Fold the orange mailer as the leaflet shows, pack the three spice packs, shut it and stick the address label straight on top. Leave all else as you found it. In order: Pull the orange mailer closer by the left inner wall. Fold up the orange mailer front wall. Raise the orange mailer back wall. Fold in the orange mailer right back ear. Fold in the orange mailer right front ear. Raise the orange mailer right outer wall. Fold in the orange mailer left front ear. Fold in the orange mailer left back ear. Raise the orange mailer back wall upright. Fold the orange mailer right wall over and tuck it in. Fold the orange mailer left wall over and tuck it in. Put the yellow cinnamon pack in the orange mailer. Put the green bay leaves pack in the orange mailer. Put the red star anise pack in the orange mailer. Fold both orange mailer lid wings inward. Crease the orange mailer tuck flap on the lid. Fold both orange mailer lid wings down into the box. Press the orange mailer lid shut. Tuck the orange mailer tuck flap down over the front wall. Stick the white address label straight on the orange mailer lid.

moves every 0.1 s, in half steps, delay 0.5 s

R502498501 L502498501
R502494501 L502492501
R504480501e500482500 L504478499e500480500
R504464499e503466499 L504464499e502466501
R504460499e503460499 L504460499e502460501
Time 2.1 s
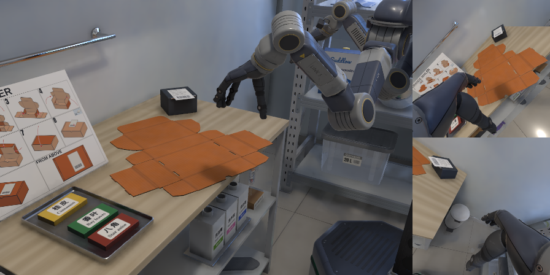C526 R601609635500600500427500569096t515488623i521606624m504606625r487607622l472604602e662611582 L531600491500600500573500431096t515512623i521394624m504394625r487393622l472396602e599601490

R503466499e503466499 L504466501e502466501
R502478501e502478501 L502478501e500478500
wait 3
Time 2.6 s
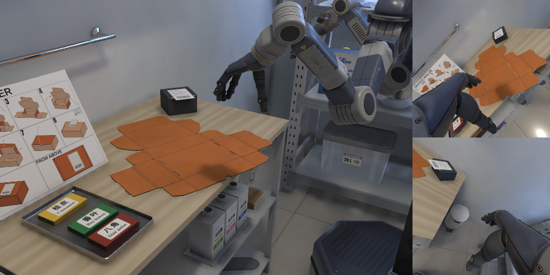C526 R601602635500600500427500569096t515488623i521606624m504606625r487607622l472604602e662605582 L531593491500600500573500431096t515512623i521394624m504394625r487393622l472396602e599594490

hold
hold
B500501500
B500506502
B499512503
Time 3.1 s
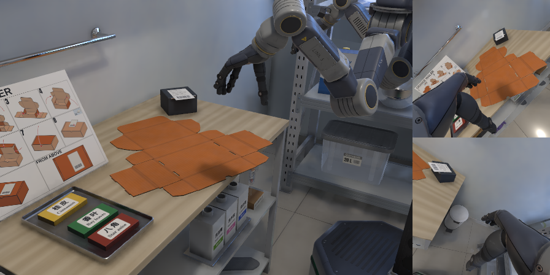C526 R601600635500600500427500569096t515488623i521606624m504606625r487607622l472604602e662602582 L531591491500600500573500431096t515512623i521394624m504394625r487393622l472396602e599591490

B498518505
B497524507
B497529508
B497534509
B496539511
B496544513
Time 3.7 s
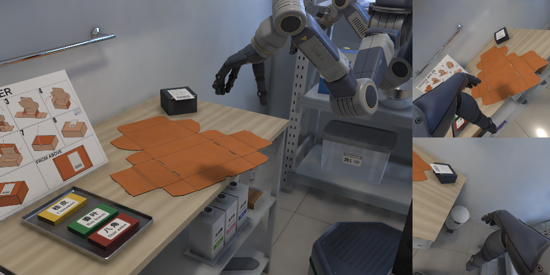C526 R599600632500600500427500568096t515488623i521606624m504606625r487607622l472604602e661602580 L529591487500600500573500432096t515512623i521394624m504394625r487393622l472396602e598591488

B495548513
B495551514
B495553515
B494556516
B494558516
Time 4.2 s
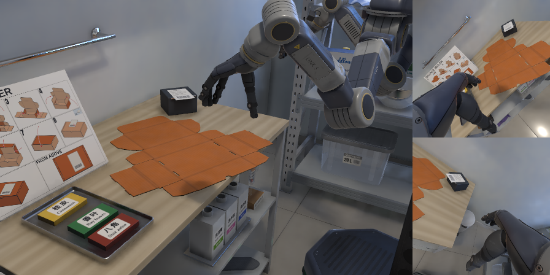C526 R585600614500600500424500565096t515488623i521606624m504606625r487607622l472604602e650602566 L521591466500600500576500435096t515512623i521394624m504394625r487393622l472396602e590591471

B494558516
B494558517
B494559517
B494558516
B494556515
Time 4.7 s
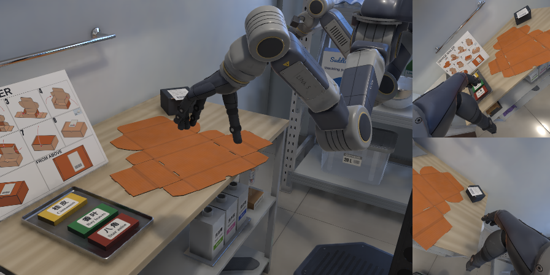C526 R563600581500600500420500560096t515488623i521606624m504606625r487607622l472604602e629602534 L509591429500600500580500439096t515512623i521394624m504394625r487393622l472396602e576591436

B495553515
B495550514
B495547513
B496544512
B496539511
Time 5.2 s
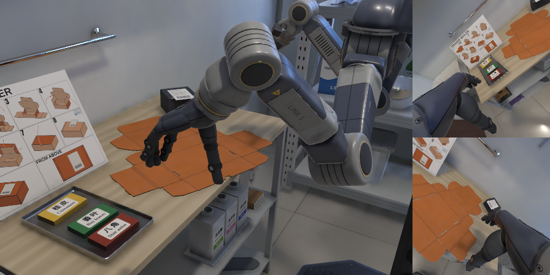C526 R543600546500600500417500555096t515488623i521606624m504606625r487607622l472604602e612602505 L498591392500600500583500445096t515512623i521394624m504394625r487393622l472396602e566591403

B496534510
B497529508
B498523506
B499517505
B499511504
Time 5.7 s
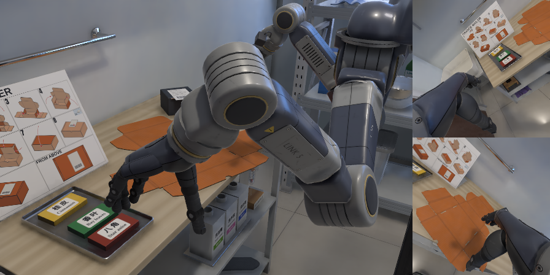C526 R529600519500600500414500551096t515488623i521606624m504606625r487607622l472604602e600602481 L492591362500600500586500449096t515512623i521394624m504394625r487393622l472396602e559591377

B500506502
hold
hold
hold
hold
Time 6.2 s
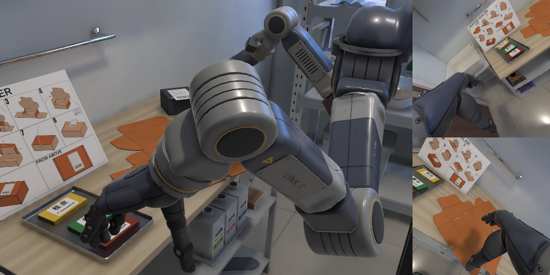C526 R523600506500600500413500549096t515488623i521606624m504606625r487607622l472604602e595602470 L490591349500600500587500451096t515512623i521394624m504394625r487393622l472396602e556591365

hold
Rt502501500i500501500
Rt524515503i501509496m500505499r500501500
Rt552545494i502520490m500517497r499510496l499503498
Rt556573475i505535476m500530490r498521491l496505496
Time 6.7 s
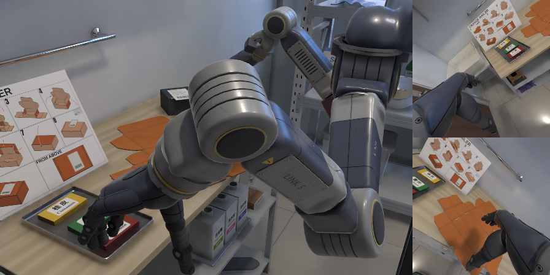C526 R523600506500600500413500549096t515488623i521606624m504606625r487607622l472604602e595602469 L490591348500600500587500451096t515512623i521394624m504394625r487393622l472396602e556591364

Rt526587457i505531475m500536481r496525487l491512490
Rt491571459i503516485m501527482r496524483l489518483
Ri501505494
Rt485515492i501500500m500503497r499506495l497504496
Rt492502502i501494506m500487510r500497503l499502498
